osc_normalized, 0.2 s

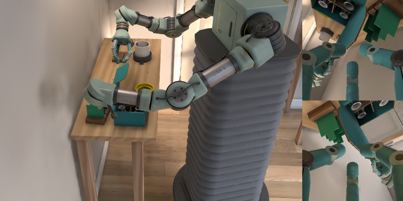R 504 -270 213, 23 73 -64, -33 68 66, 24, tips 0 -20 146, 17 10 146, -17 10 147. L 593 26 212, -21 -74 -64, 64 39 -66, 23, tips 0 19 147, 17 -10 146, -17 -10 146. Base. Camera 679 1188 1042, -18 -79 -59, -98 22 0

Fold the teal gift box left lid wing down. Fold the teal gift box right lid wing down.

[0.003, 0.004, -0.003, 0.000, -0.002, 0.010, 0.67, 0.000, 0.000, 0.000, 0.000, 0.000, 0.000, 0.000, 0.000, 0.000, 0.000, 0.000, 0.000, 0.000, 0.000, 0.000, 0.67, 0.000, 0.000, 0.000, 0.000, 0.000, 0.000, 0.000, 0.000, 0.000, 0.000, 0.000, 0.000]
